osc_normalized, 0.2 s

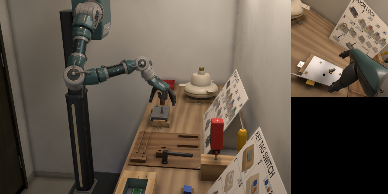R 443 -240 104, -1 4 -100, 99 -11 -2, 96, tips 16 -13 123, 23 104 125, 6 106 125, -10 40 66, -21 39 60. Base. Camera 606 -1760 693, -15 93 -35, 99 15 -2

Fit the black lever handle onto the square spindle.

[0.008, -0.041, 0.052, -0.009, -0.024, -0.042, -1.00, -0.006, 0.051, 0.013, 0.005, -0.022, 0.010, 0.000, -0.016, -0.001, 0.000, 0.000, 0.000, 0.000, 0.000, 0.000, 0.000, 0.000, 0.000]
